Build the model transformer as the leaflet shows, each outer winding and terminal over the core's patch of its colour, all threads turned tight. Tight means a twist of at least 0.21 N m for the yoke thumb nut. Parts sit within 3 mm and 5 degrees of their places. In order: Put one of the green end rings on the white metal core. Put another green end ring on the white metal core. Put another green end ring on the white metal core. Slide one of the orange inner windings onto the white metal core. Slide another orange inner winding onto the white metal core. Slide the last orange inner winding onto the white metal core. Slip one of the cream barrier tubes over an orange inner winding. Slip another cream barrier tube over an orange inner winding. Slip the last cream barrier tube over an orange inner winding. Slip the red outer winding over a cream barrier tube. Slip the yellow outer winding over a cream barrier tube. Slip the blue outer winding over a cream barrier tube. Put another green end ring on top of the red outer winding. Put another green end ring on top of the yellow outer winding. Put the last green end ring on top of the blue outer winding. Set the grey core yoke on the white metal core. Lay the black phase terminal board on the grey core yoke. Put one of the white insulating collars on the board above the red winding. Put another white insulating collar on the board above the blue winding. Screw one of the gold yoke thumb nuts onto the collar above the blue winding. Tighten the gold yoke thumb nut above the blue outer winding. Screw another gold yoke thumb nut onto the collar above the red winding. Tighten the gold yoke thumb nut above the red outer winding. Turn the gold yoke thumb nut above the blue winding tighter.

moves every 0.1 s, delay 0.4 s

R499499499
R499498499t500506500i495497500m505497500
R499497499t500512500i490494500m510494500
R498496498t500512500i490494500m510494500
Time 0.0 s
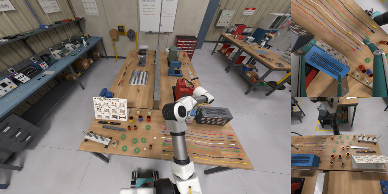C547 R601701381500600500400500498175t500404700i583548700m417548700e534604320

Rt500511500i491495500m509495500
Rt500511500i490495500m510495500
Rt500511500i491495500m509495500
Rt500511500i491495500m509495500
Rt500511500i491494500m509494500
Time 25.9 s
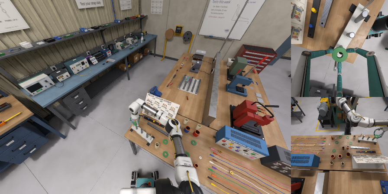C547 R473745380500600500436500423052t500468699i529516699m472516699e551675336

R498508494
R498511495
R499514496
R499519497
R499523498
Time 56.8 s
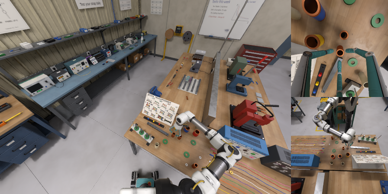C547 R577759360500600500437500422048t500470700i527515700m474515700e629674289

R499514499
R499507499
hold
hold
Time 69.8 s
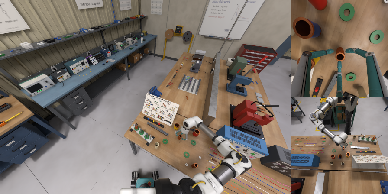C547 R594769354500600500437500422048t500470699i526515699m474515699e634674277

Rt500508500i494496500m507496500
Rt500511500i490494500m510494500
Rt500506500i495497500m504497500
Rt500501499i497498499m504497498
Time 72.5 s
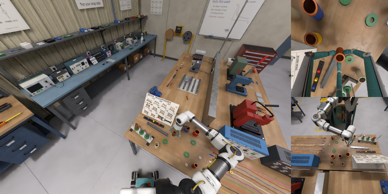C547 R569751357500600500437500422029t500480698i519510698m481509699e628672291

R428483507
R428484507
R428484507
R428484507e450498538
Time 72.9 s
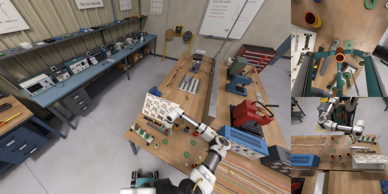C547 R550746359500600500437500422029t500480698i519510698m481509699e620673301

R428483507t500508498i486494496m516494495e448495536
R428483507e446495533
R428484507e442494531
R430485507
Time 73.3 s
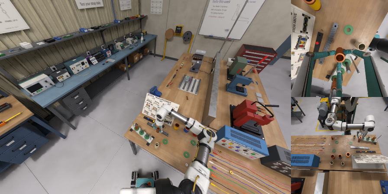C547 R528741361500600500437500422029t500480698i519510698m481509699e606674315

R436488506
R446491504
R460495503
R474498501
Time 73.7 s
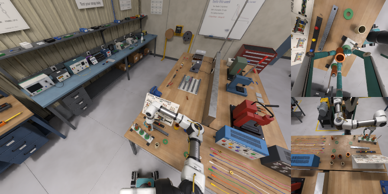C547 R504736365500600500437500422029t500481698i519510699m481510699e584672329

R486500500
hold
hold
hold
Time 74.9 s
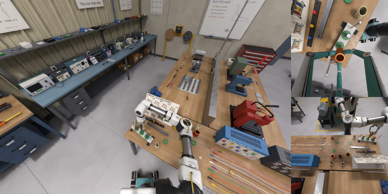C547 R489735366500600500437500422029t500481698i519510699m481510699e571671334

R498518498
R499524499
R499529499
R499535499
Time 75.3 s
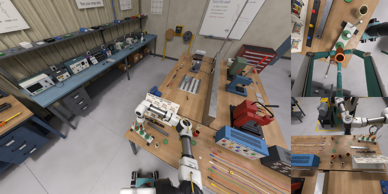C547 R488737366500600500437500422029t500481698i519511699m481510699e570672333

R499537499
R499535498
R499530499
R499521498
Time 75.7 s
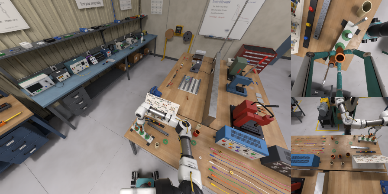C547 R488747366500600500437500422029t500481698i519511699m481510699e570677333

R499513499
hold
hold
hold
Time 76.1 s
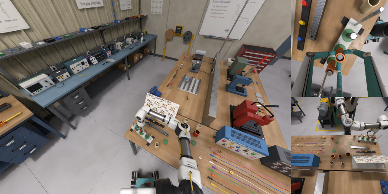C547 R488757366500600500437500422029t500481698i519511699m481510699e570682332

hold
hold
hold
R499499498t500503499i492497498m508497498
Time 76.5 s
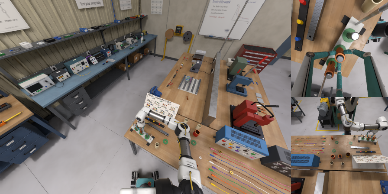C547 R488759366500600500437500422029t500481698i519511699m481510699e570683331

Rt500501500i500500501m500500501
Rt500499500i501500500m499500500
Rt500498500i501501500m499501500
Rt500498500i502501499m499501499
Rt500498500i502502500m498502500
R499499499t500497500i502501500
Rt500496500i502502500m497502500
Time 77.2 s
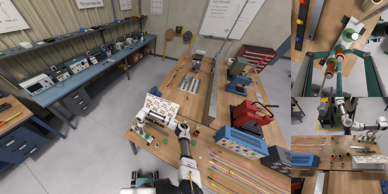C547 R488759366500600500437500422032t500479698i521511699m479511699e570683331

Rt500496501m498502500
Rt500497501i502501500
R499496499t500496501i503501501m498502501
R499490499i502501501
R501480498
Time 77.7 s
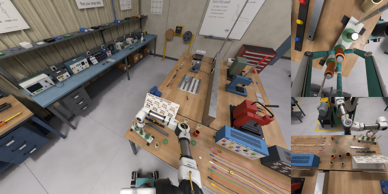C547 R488759366500600500437500422039t500475698i523513699m477513699e570683331

R504468496m499500500
R510458492
R519451486
R529451479
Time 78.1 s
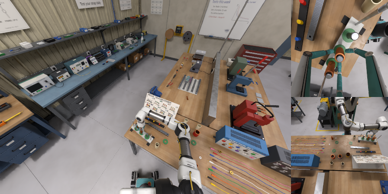C547 R488758366500600500437500422047t500470699i526515700m474515700e570682332

R540453474
R547459469
R552466466
R555476463
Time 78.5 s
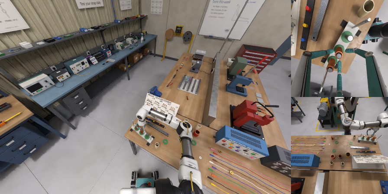C547 R491748364500600500437500422047t500470699i526515700m474515700e574678332

R557486462
R558495461
R559503460
R560509460
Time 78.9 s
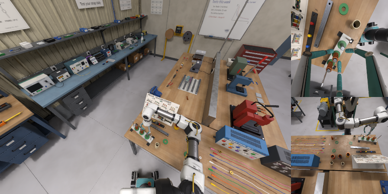C547 R504734356500600501437501422047t500470699i526515700m473515700e588672327

R560512460
R560513460
R559514460
R559515460
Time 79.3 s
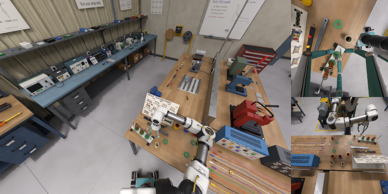C547 R523731345500600501437500422047t500470699i526515700m473515700e606671316

R559515461
R559515461
R559514461
R559514460
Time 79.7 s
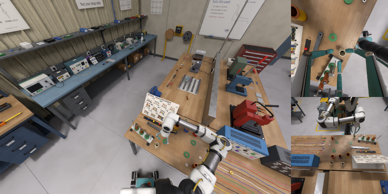C547 R542736333500600501437500422047t500470699i526515700m473515700e623671299

R559514460
R559515460
R559515460
R560515460e502465415
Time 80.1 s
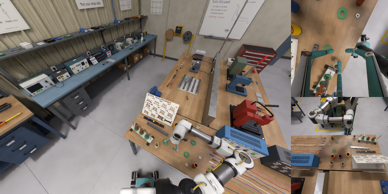C547 R562742319500600501437500422047t500470699i526515700m473515700e638666269

R560514461e496467418
R559514461
R558515461
R554516463
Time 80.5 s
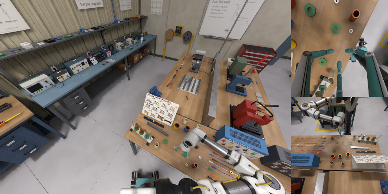C547 R579746309500600500437500422047t500470699i526515700m473515700e642659249

R548516468
R537515476
R524513484
R513509491e497499490
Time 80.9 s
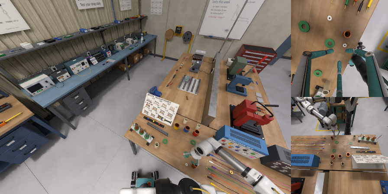C547 R600752296500600500437500422047t500470699i526515700m473515700e639646221

hold
R501502498
hold
hold
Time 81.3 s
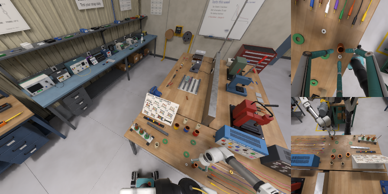C547 R611756289500600500437500422047t500470699i526515700m473515700e636642214

R499499500
hold
R499501500
R499504500
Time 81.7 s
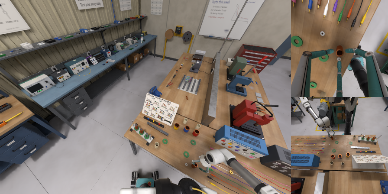C547 R613758288500600500437500422047t500470699i526515700m473515700e636643213

R498511500
R498519501
R498526501
R498528501
R499524501
R498517500
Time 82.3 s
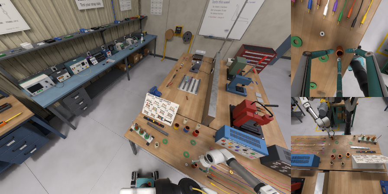C547 R613759288500600500437500422047t500470699i526515700m473515700e637643214

R499510500
R498504499
hold
hold
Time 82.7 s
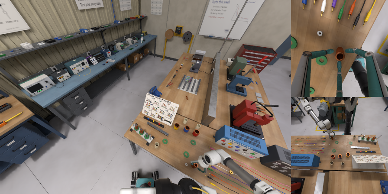C547 R612768288500600500437500422047t500470699i526515700m473515700e638645219

Rt500505500i495497500m506497500
Rt500511500i490494500m511494500
Rt500511500i490495500
Rt500502499i496498498m505497498
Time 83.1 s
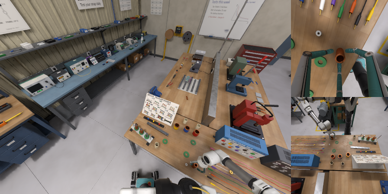C547 R612770288500600500437500422047t500470699i526515700m473515700e639646220

Rt500503498i491496496m509495496
Rt500507496i487493494m514493494
hold
Rt500507498i487494496
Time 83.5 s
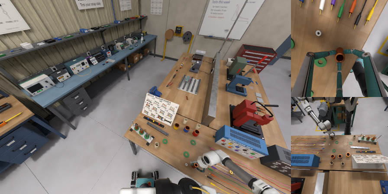C547 R612770288500600500437500422031t500480700i520511700m480511701e639646220

hold
hold
R499496500
R498493500
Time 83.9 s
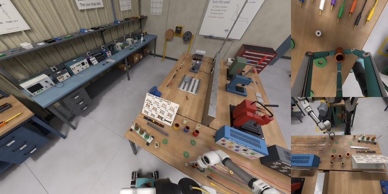C547 R612771288500600500437500422029t500480697i519509698m481510699e639646220

R493485503
R487477507
R476468513
R467461519i486494495m514494495e502508508
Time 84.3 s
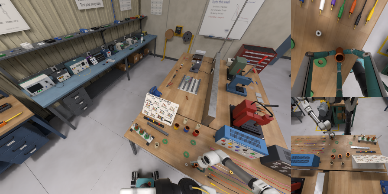C547 R612770288500600500437500422029t500480698i519509699m481510699e639646220

R457458524t500508498i485494495m515493495
R452458528
R447461530
R445464532
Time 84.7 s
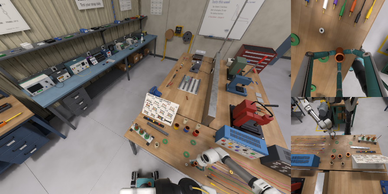C547 R608763291500600500437500422029t500480698i519509699m481510699e638646220

R442469534
R441471534
R440474535
R439474535
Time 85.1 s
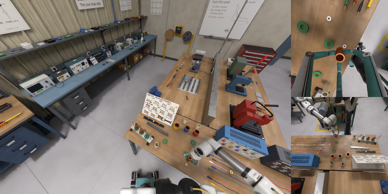C547 R594751300500600500437500422029t500480698i519510698m481510699e641650228

R439475535
R439475534e477518580
R439475534e472513578
R439475534e468507575
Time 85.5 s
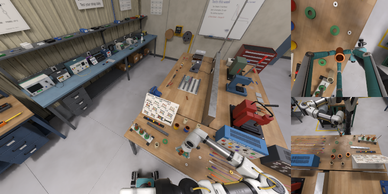C547 R576742310500600500437500422029t500480698i519510698m481510699e642659249

R439475534e464506571
R439475534
R439474534
R439475534
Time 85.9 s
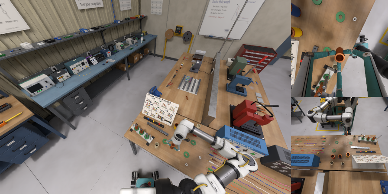C547 R557735321500600500437500422029t500480698i519510698m481510699e635666276

R439475534
R439477534
R440481534
R441488533
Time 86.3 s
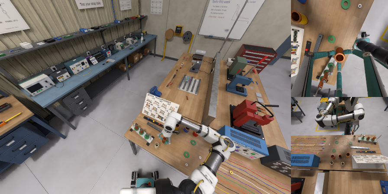C547 R537727334500600500437500422029t500480698i519510698m481510699e618668305

R445501530
R451515527
R461528521
R472534515
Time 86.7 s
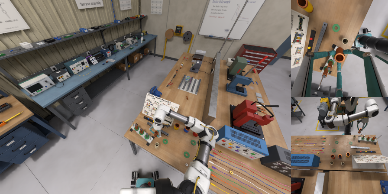C547 R521721344500600500437500422029t500480698i519510698m481510699e605667317

R482532509e488514504
R489524505e496508501
R494514501e498505500
R497506500
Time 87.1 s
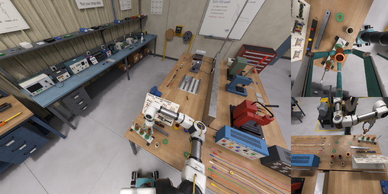C547 R506728353501600499437500422029t500480698i519510698m481510699e589669327

Ri484494495
hold
hold
R498500498
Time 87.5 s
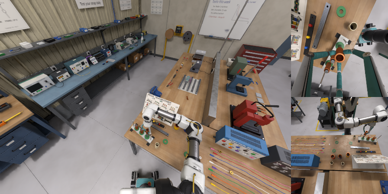C547 R504734354500600500437500422029t500480698i519510698m481510699e587671328

R498502498
R497506498
R497510498
R498515498
R498519498m516494495
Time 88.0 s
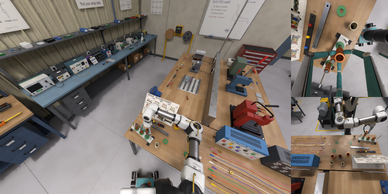C547 R503735354500600500437500422029t500480698i519510698m481510699e587672328

R499524498
R499529499
R499534499
R499537499
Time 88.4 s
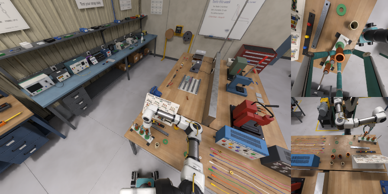C547 R503738354500600500437500422029t500480698i519510698m481510699e587673328

R499535499
R499530498
R499521499
R499513498
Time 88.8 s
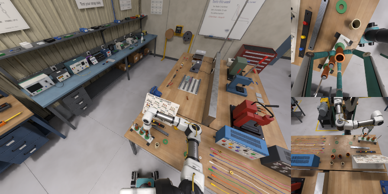C547 R503747354500600500437500422029t500480698i519510698m481510699e587678327

R499506499
hold
R499500499
hold
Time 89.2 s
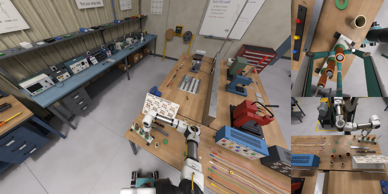C547 R503757354500600500437500422029t500480698i519510698m481510699e587683326

hold
hold
Rt500504499i492497498m508496498
Rt500501500i500500501m500500501
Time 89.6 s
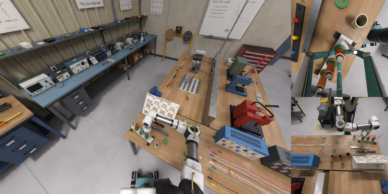C547 R503759354500600500437500422029t500480698i519510698m481510699e587684325

Rt500499500i501500500m499500500
Rt500498500i501501500m499501500
Rt500498500i501501499m499501499
Rt500497500i502501500m498501500
Ri503502500m498502500
Rt500497500i503502500m497502500
